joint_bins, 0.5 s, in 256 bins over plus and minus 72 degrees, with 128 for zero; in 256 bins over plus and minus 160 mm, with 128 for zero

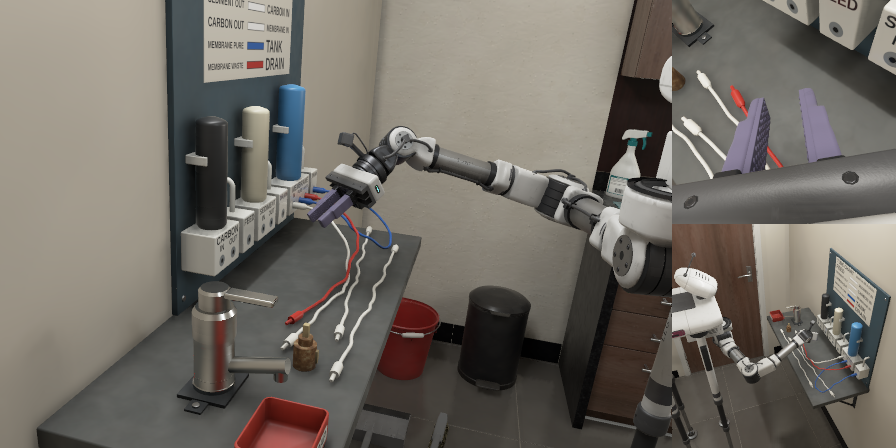R joints 83 87 -76 102 -60 57 -37, 780 -140 149, 54 62 -57, 76 -65 0, 25. Torso joints 579. Camera 569 839 466, 17 -93 -31, -98 -20 7

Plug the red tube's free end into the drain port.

114 119 123 129 129 133 113 58 128
